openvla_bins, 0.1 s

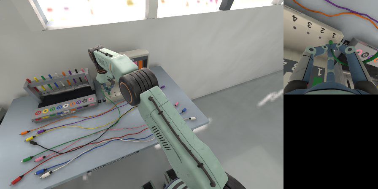R -225 -32 771, -1 68 73, -96 19 -19, 1, tips 0 -7 145, 8 4 145, -8 4 145. Base. Camera 631, 0 -69 -73

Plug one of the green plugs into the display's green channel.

128 129 129 128 128 128 0 128 128 128 128 128 128 128 128 128 128 128 128
